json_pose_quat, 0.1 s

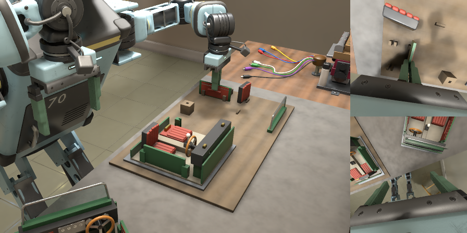R 389 -188 237, 0 0 -100, 0 -100 0, 110. L 334 430 54, 1 0 -100, 16 -99 0, 4. Base. Camera 925 -559 609, -52 68 -51, 78 62 2
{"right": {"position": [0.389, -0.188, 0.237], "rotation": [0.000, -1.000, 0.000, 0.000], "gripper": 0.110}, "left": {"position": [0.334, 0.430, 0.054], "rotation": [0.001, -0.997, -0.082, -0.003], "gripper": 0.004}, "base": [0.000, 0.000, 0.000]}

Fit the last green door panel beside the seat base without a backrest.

{"left": {"position": [0.334, 0.430, 0.058], "gripper": 0.000}}
